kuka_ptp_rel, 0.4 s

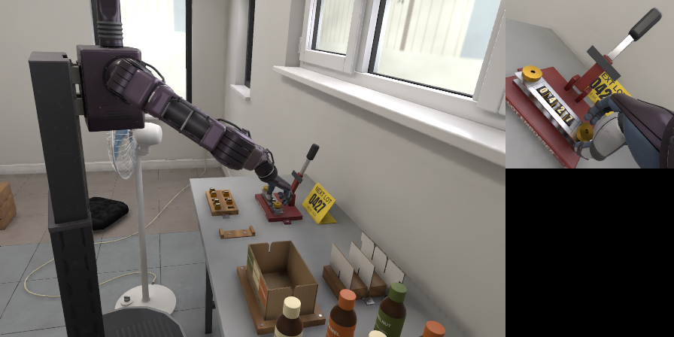R joints 56 48 -88 95 26 -55 77, 527 -198 60, -1 0 -100, 99 -12 -1, 36, tips 12 15 105, 19 63 106, 5 64 106, -8 34 56, -18 33 50. Torso joints 807. Base. Camera -94 -1102 612, 46 81 -37, 88 -47 6

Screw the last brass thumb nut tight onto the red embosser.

PTP_REL {A1 9.85, A2 2.49, A3 -13.24, A4 -5.86, A5 21.45, A6 25.16, A7 -35.98}
GRIP(35.8)
